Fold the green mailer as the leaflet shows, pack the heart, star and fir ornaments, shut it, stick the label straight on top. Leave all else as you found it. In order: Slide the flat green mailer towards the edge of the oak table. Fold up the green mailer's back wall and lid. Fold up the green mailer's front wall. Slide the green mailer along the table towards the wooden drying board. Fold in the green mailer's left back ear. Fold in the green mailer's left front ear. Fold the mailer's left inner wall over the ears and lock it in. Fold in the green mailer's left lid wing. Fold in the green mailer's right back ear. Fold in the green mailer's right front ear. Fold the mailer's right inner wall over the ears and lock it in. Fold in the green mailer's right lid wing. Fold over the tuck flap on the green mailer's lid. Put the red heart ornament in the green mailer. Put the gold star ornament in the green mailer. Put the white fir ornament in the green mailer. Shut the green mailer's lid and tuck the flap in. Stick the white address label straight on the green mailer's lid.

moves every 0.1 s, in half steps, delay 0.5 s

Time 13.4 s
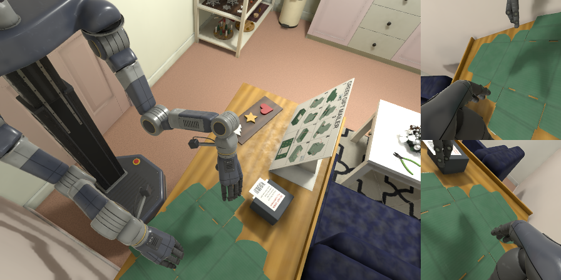C558 R468699281490599504593510464096t515488623i521606624m504606625r487607622l472604602e396685328 L515698332498599511480489597096t515512623i521394624m504394625r487393622l472396602e455679388

hold
hold
hold
hold
hold
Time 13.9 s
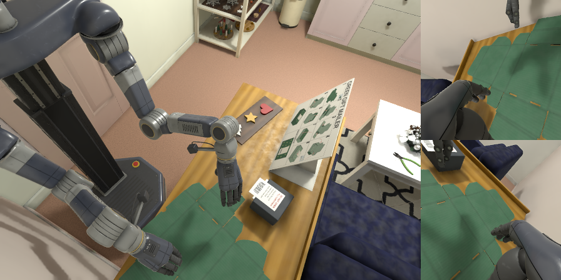C558 R467698279490599504592510463096t515488623i521606624m504606625r487607622l472604602e395685323 L515698329498599510481490598096t515512623i521394624m504394625r487393622l472396602e454679383

hold
hold
E510499
E533497
E565493
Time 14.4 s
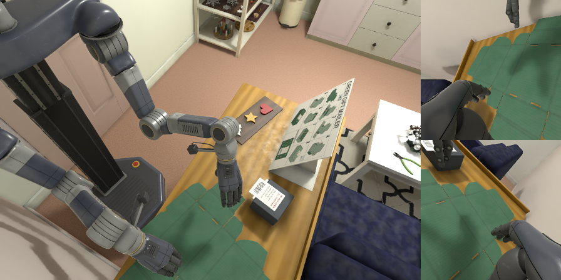C558 R467698278490599504592510463096t515488623i521606624m504606625r487607622l472604602e395685323 L514698329498599510481490598096t515512623i521394624m504394625r487393622l472396602e454679382

E597489
E623486
E639484
E643484
E635485
